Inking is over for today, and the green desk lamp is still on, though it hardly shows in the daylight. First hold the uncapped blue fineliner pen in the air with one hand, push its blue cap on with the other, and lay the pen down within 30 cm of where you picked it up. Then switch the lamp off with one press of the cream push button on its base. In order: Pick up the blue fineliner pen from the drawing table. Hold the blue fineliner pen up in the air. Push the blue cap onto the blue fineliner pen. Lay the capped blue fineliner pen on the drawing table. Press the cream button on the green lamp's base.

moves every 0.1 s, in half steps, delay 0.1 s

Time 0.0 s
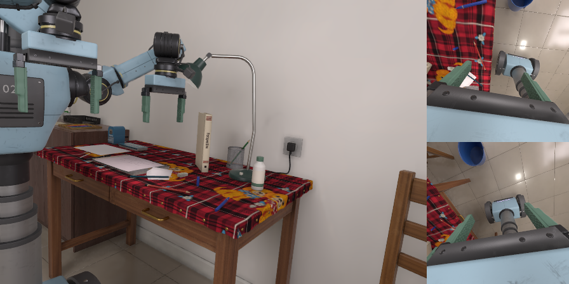C509 R432509381500600500430500428110e365467348 L465518456500600501430500428110e455454530

hold
Le491484496
Le476462490
Le464446483
Le459442479
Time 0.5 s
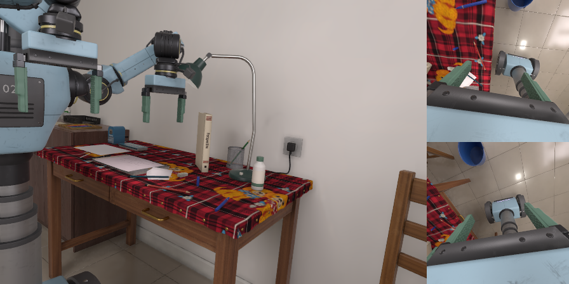C509 R432509381500600500430500428110e365467348 L465518456499600501430500428110e452451529

Le458444475
Le458446470
Le463456473
hold
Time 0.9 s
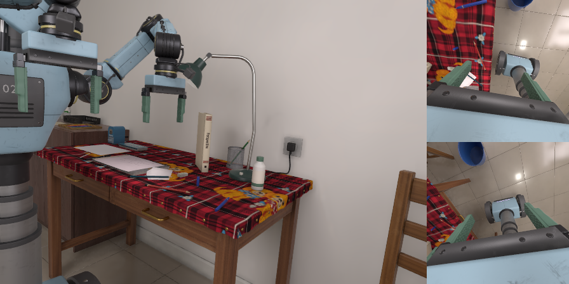C509 R432509381500600500430500428110e365467348 L465518457499600501430500428110e443438523

L500500500
hold
hold
hold
R503500508503500497460 L511502494502510501460e517510494
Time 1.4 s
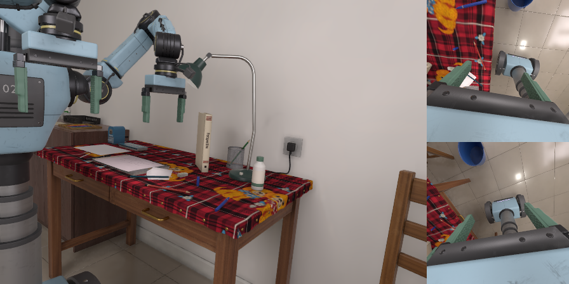C509 R432509381500600500430500428110e365467348 L465518456499600501430500428110e441435521

R506500517507498494460 L524504488506518500460e537522489
R509502525509498493460 L534506483508526501460e549530480
R510502530512498492460 L540506479510532502460e551532473
R511500532514498493462 L545506479510532502460e547532467
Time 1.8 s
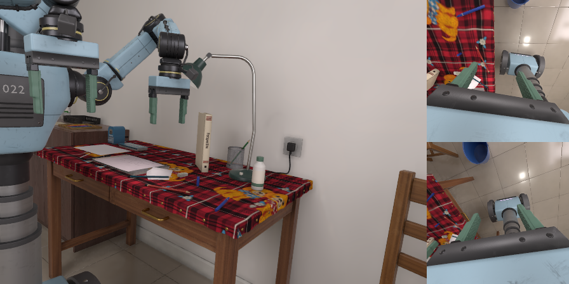C509 R433509384504600505431506428074e365468348 L470519454499600505422502438079e448439519

R511500532514498491500 L545506479510532502472e542528465
R512500535513496490500 L545506479510534502500e534520462
R510500534513496490500 L545506479510534502500e531520460
R510502534512498492500 L544508481510534502500e530524462
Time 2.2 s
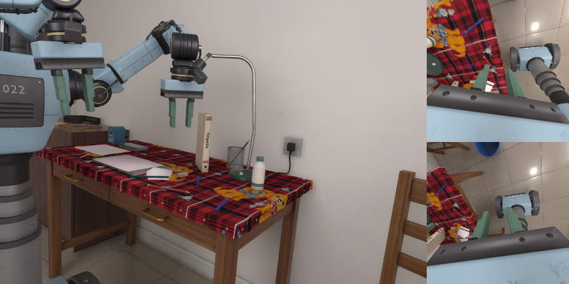C509 R435509391510598514433518428036e366470347 L480520450499599513409504459036e457445511

R513502533512498492500 L545508483510534502500e525520465
R514502536514498491500 L547508489511534500500e518514464
R514502536514498491500 L546508492511532500500e518518471
R513502537513496490500 L546510497510532502500e521526478
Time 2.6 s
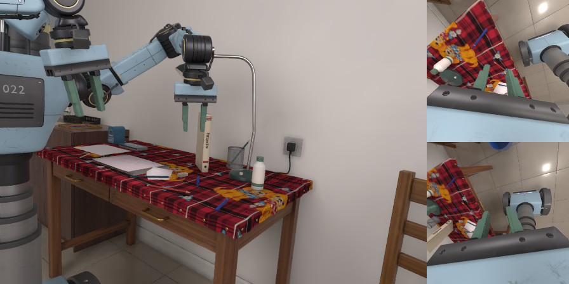C509 R438509399517596524436529429036e367473347 L490521446502598520401505485036e463450503

R512504539513496490500 L548512499510532502500e519524479
R513504537513498490500 L548512498510534502500
R514504536512498492500 L546510497510534502500
R514502536512498492500 L545510496508532501500
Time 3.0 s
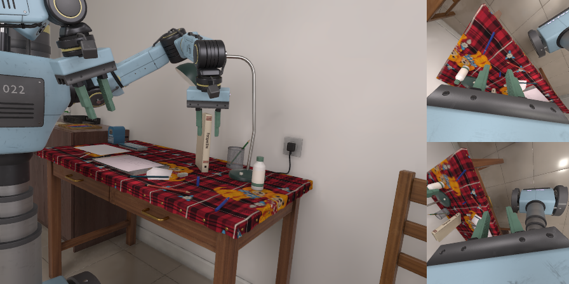C509 R440510407523591534440540431036e368476347 L500524446506596527401503510036e467455497

R513502533512498492500 L542508497509528499500
R509502527509498493500 L533506498506522500500
R505502519507498494500 L524506499504518500500
R505500510 L515504500503510499500
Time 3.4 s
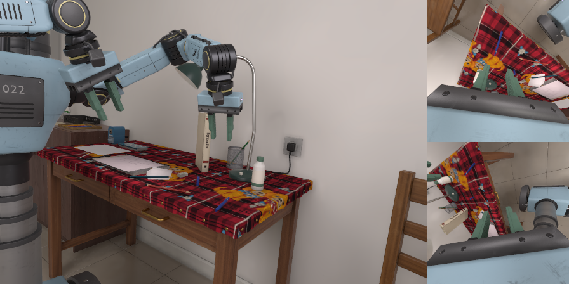C509 R443511414527587542444549434036e370480347 L509526445511594531405500531036e469457492

R501500503
L500500500500500500500
hold
hold
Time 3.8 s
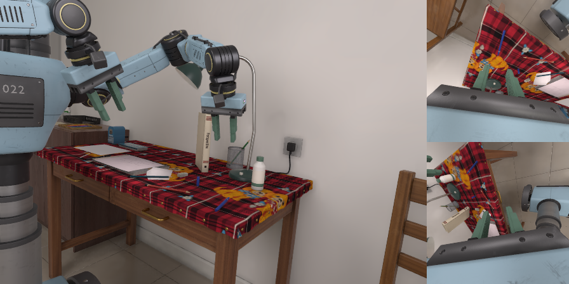C509 R443511416528586543445551434036e370480347 L511526445512594532407500536036e469457491

R500506500e500506500 L500506500e500506500
R500518500e500516500 L500518500e500518500
R500530500e500530500 L500530500e500530500
R500540500e500538500 L500540500e501538498
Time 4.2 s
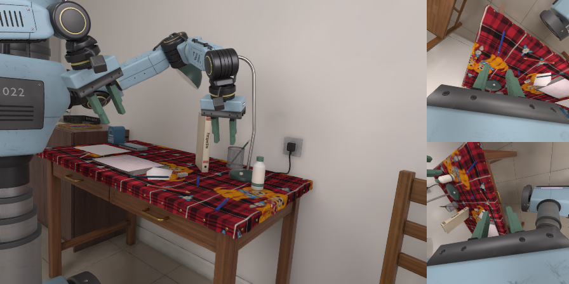C509 R443514416528586543445551434036e370482347 L511529445512594532407500536036e469459491

R500550500e501544498 L500548500e501542498
R500548500e501546498 L500548500e501544498
R500544500e500544500 L500546500e500544500
R500544500e500544500 L500544500e500544500
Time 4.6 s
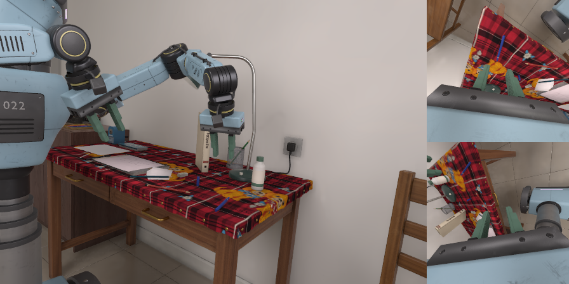C509 R443524416528586543445551434036e370491347 L511539445512594532407500536036e469468491

R500544500e500544500 L500544500e500544500
R500542500e500542500 L500542500e500542500
R500540500e500540500 L500540500e500542500
R500540500e500540500 L500540500e500542500
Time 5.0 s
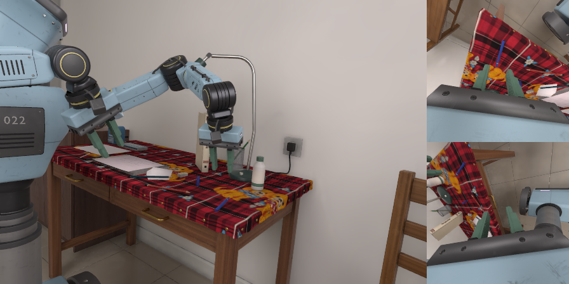C509 R443534416528586543445551434036e370501347 L511549445512594532407500536036e469478491

R500542500e500542500 L500542500e500542500
R500544500e500544500 L500542500e500542500
R500540500e500542500 L500540500e500542500
R500540500e500540500 L500540500e500542500
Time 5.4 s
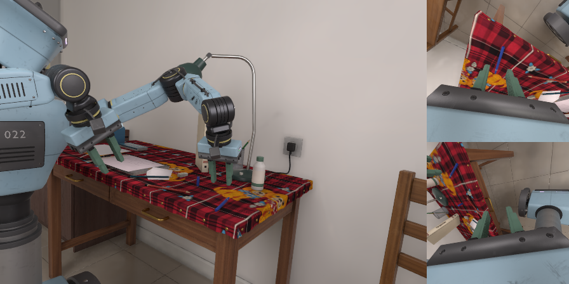C509 R443543416528586543445551434036e370510347 L511558445512594532407500536036e469487491

R500542500e500542500 L500542500e500542500
R500536500e502540501 L500536500e500540500
R500524500e501530503 L500524500e497534501
R500512500 L500512500
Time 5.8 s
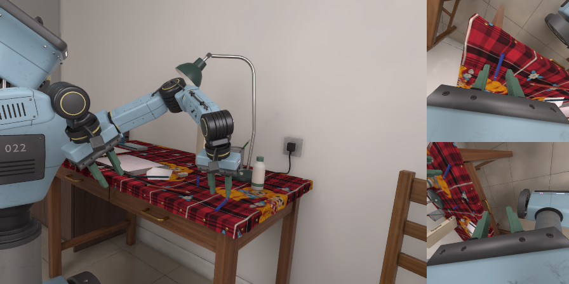C509 R443551416528586543445551434036e370519347 L511567445512594532407500536036e469496491

hold
hold
hold
hold
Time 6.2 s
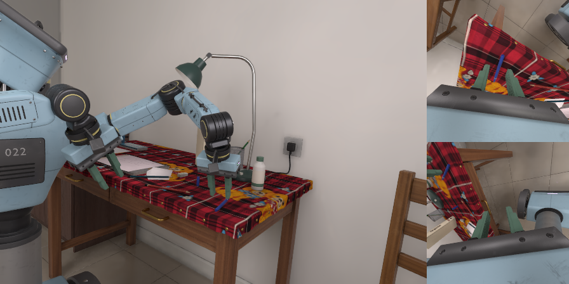C509 R443552416528586543445551434036e370521348 L511567445512594532407500536036e469499491

L500518511
L500536522
L499544523
L500542517
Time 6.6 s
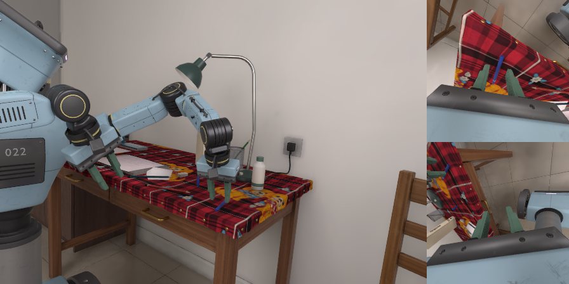C509 R443552416528586543445551434036e370521347 L511572448512594532407500536036e470500493

L501532509
L501520503
L500508500
hold
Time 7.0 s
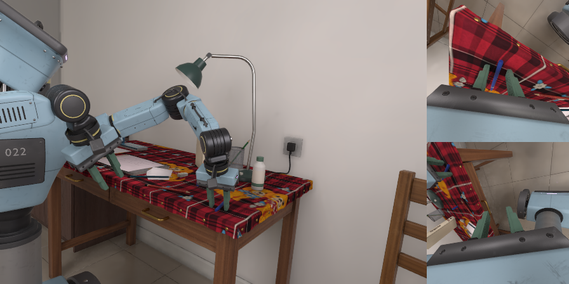C509 R443552416528586543445551434036e370521347 L511578450512594532407500536036e471502495

L500502500500500500464
hold
hold
hold
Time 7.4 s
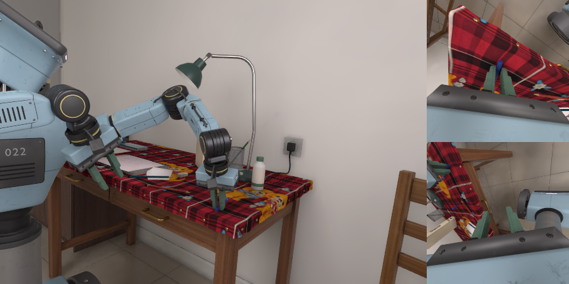C509 R443552416528586543445551434036e370521347 L511578450512594532407500536008e471502494

hold
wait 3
R505500509503500499500 L498480499499500502500
R513502516506500496500 L496460500499498504500
R516504524509500493500 L488456502499490508500
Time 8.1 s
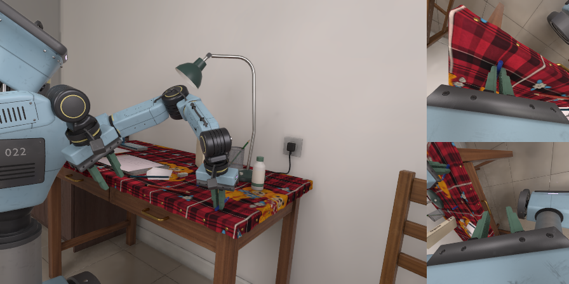C509 R444552416528585544445552434036e371522348 L511577450512594532407500536007e471502495

R519504527512500492500 L484466502497482512500
R521504530512500492500 L478478500498478516500
R521504530512500492500 L474488500496474520500
R521502528512500492500 L474494500496472522500
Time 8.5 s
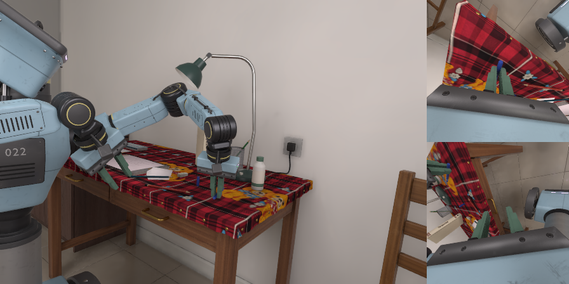C509 R448553422533580550448560439036e373525349 L508569450500595531403492525007e470500495

R521504528512500492500 L474496500494472521500
R521502528510500491500 L474496500494474521500
R521504530511500489500 L472494500496472522500
R521504530513502490500 L474494500496472522500
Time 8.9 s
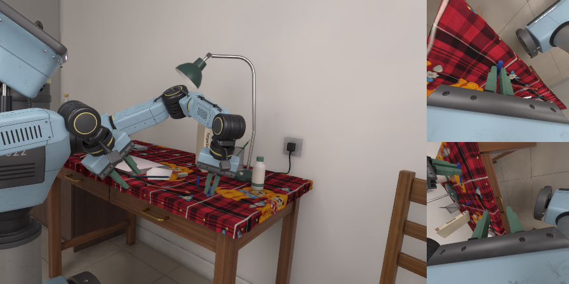C509 R452554428537573557452568444036e375529351 L502568450479595525403477505007e471502496

R519504529512500492500 L474494500496472522500
R521502530510500491500 L475494499495472519500
R521504528510500491500 L475494499495474519500
R521506528511500494500 L475492499496474522500
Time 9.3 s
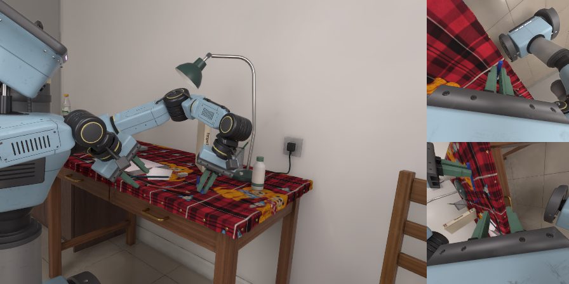C509 R457554435543565563457575450036e378534353 L496566450460591515409462485007e472505499

R522506530509500493500 L475492499496472522500
R522508530509500493500 L475492499496472522500
R522510532509500493500 L475492499494472521500
R522510530509502493500 L477492498494472521500
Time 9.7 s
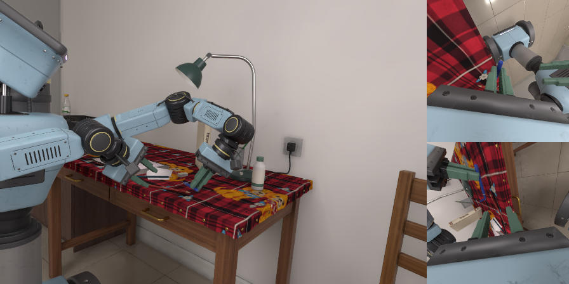C509 R462556442546558567461581456036e381539357 L490564449444583501421447469007e472507504

R522510532507500494500 L477492498496474522500
R521510530507500494500 L480492496496476520500
R519510527507500494500 L482492497495476517500
R515508521506500496500 L484492498497480514500
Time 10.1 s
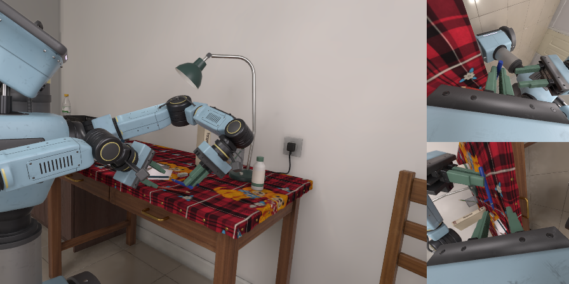C509 R466558448548552571465585462036e384543362 L485563449433573486438435457007e472510510

R510506517 L490494498497486512500
R505502509 L494498498
R503500503501500498500 L497500501499498502500
hold
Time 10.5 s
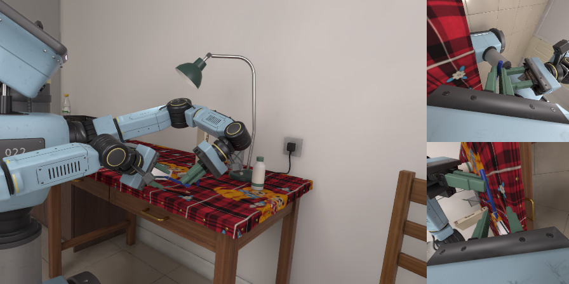C509 R469559452549549572466587464036e386545365 L483562448429567477449429452007e471512514

hold
hold
R509502510500502500500
R521504519498504499500
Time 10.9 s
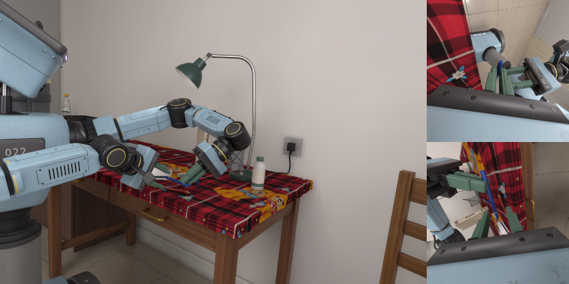C509 R469559452550548572467587464036e385545365 L483561448429567477449429452007e471513515

R525506525498504499500
R525508525498504499500
R518508520
R512506513
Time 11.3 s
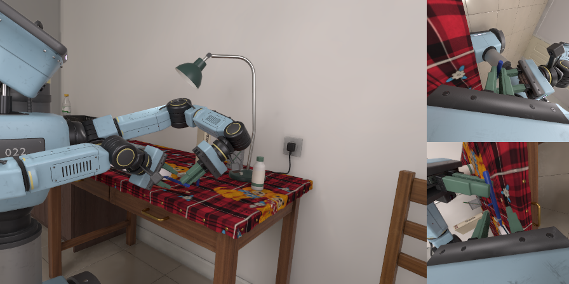C509 R474561458552549570466587464036e389544371 L483562448429567477449429452007e471513515

R506504507
R501502503
hold
R500500500500500500464
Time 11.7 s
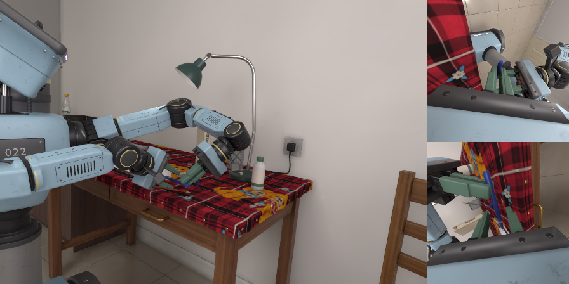C509 R476561459552549570466587464036e390545374 L483562448429567477449429452007e471513515

R500500500
hold
hold
hold
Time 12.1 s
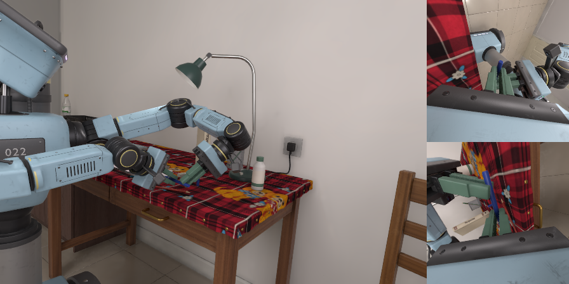C509 R475562459552549570466587464007e390545374 L483561448429567477449429452007e471513515

hold
hold
hold
L500500500500500500529
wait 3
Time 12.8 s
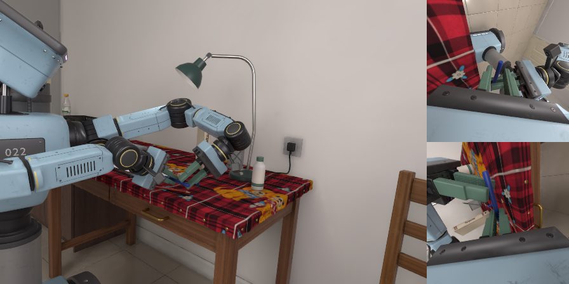C509 R476561459552549570466587464007e390545374 L483561448429567477449429452032e471513515

hold
hold
L507494503500498500500
L522482509501496498500
L530476512506490496500
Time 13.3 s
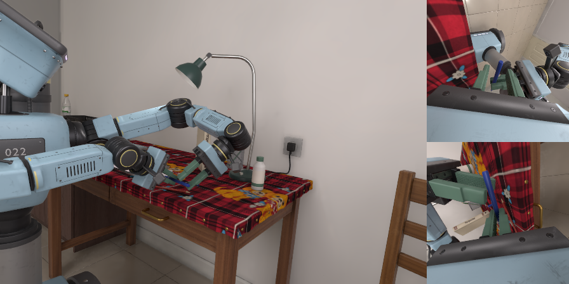C509 R476561459552549570466587464007e390545373 L483561448430567476449429451036e471512515

L525482514511482494500
L516492515514474493500
L512502513514470493500
L508506512516468491500
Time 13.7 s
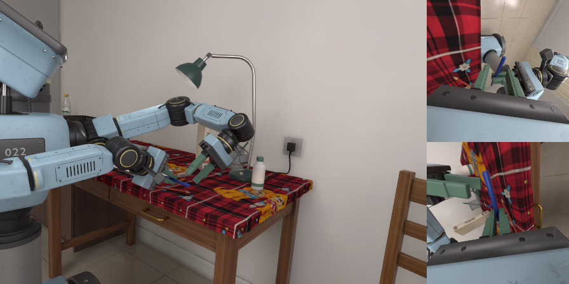C509 R475561459552549570466587464007e390545373 L489557451436572472453435440036e469511517

L506506513517468490500
L507506514517468490500
L507506514516466491500
L507506516516468491500
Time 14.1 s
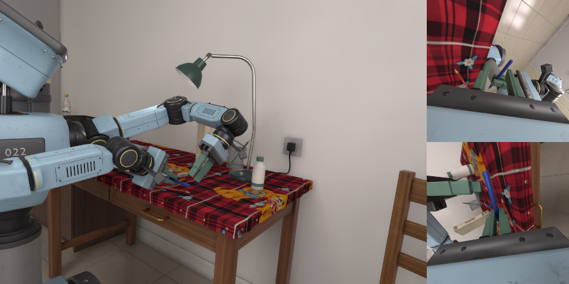C509 R475561459552549570466587464007e390545373 L490559454449580468466447423036e466511525

L506504517516468491500
L506504517519468490500
L505506519519468490500
L505506521516468491500
